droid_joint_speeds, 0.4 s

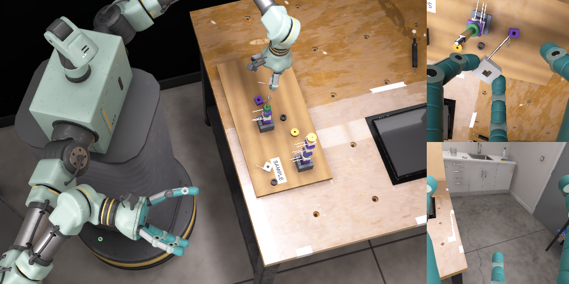R joints 32 95 17 141 -138 75 -31, 420 -372 563, 100 3 -7, 0 -94 -34, 142, tips 0 -82 147, 71 41 147, -71 41 147. L joints 111 41 -109 92 141 -103 62, 519 239 239, -5 -4 -100, -95 30 3, 54, tips 0 62 147, 29 -16 147, -9 -4 147. Torso joints 429. Camera 583 -677 1749, -12 40 -91, 97 23 -2

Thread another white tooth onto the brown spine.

[-0.01, 0.01, 0.00, 0.00, 0.00, -0.01, 0.01, 0.00, 0.000, 0.000, 0.000, 0.000, 0.000, 0.000, 0.000, 0.000, 0.000, 0.11, -0.18, -0.15, 0.00, 0.10, 0.18, 0.70, 0.73, 0.000, 0.000, 0.000, 0.000, 0.000, 0.000, 0.000, 0.000, 0.000, 0.000]
